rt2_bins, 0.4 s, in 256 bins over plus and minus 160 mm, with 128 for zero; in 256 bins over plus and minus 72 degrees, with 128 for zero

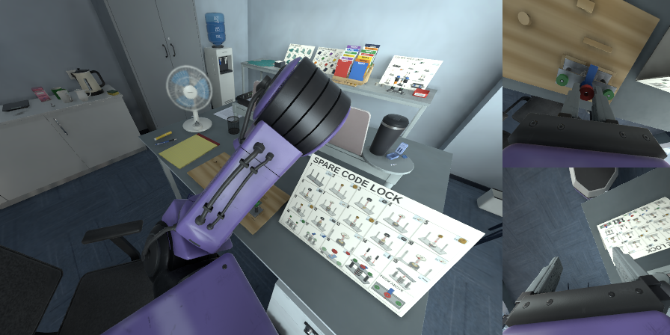R 461 -164 461, 0 0 -100, 0 100 0, 94. L 335 446 105, 0 0 -100, 35 -94 0, 26. Base. Head 56 42. Camera 97 70 627, 42 62 -67, 83 -56 0

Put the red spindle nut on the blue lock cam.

0 128 128 128 128 128 128 0 128 128 122 128 128 128 252 128 128 128 128 128
